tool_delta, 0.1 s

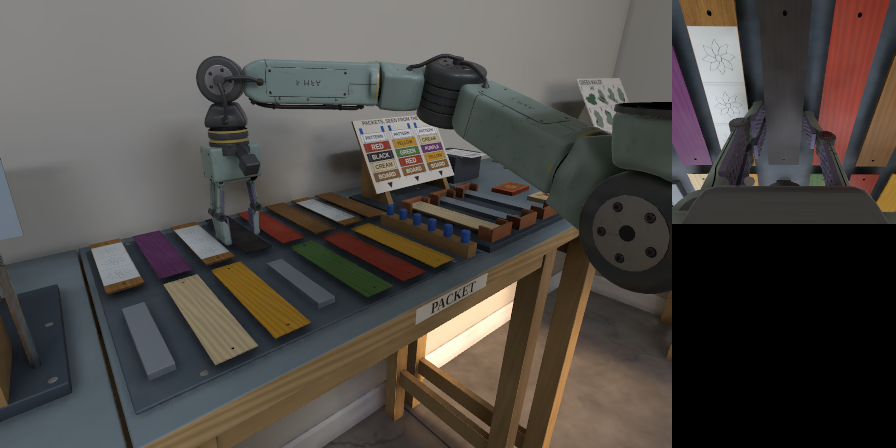R -176 244 624, 0 100 0, 80 0 60, 46. Base. Camera 260, 0 36 93, 100 1 0

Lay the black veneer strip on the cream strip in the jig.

R500500500500500500494 B500500500
